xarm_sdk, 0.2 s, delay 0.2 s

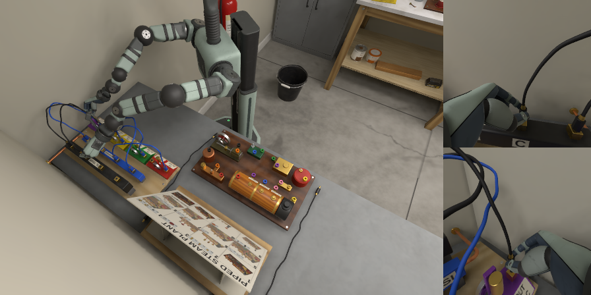R 747 12 88, 51 56 -66, 77 -64 6, 2, tips 12 29 105, 14 50 106, 6 38 53, -9 37 47. L 761 277 153, 72 -33 -61, -44 -90 -4, 1, tips 14 -30 104, 13 -50 106, 5 -38 52, -9 -36 46. Base. Camera 350 965 994, -15 -50 -86, -93 36 -5
right.set_servo_cartesian([746.5, 11.6, 87.6, 175.1, -48.7, 54.2])
right.set_gripper_position(23)
right.move_thumb(11.9, 29.1, 105.0)
right.move_index(14.0, 50.0, 106.2)
right.move_middle(5.7, 37.6, 52.7)
right.move_ring(-9.0, 36.5, 47.0)
left.set_servo_cartesian([760.8, 276.5, 152.7, -176.7, -52.4, -29.1])
left.set_gripper_position(16)
left.move_thumb(14.3, -29.7, 103.5)
left.move_index(13.3, -49.7, 105.7)
left.move_middle(5.3, -37.8, 52.4)
left.move_ring(-8.6, -36.0, 46.4)
base.move(0.0, 0.0, 0.0)

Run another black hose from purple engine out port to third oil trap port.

right.set_servo_cartesian([745.6, 12.8, 84.0, 175.1, -48.7, 54.2])
right.set_gripper_position(0)
right.move_thumb(15.0, 44.1, 100.0)
right.move_index(15.9, 35.4, 101.0)
right.move_middle(5.7, 37.6, 52.6)
right.move_ring(-9.0, 36.1, 47.0)
left.set_servo_cartesian([760.4, 276.3, 157.7, -176.8, -52.3, -29.0])
left.set_gripper_position(22)
left.move_thumb(15.2, -29.6, 103.6)
left.move_index(13.3, -50.7, 105.7)
left.move_ring(-8.5, -35.2, 46.9)
base.move(-0.1, -0.1, 0.0)
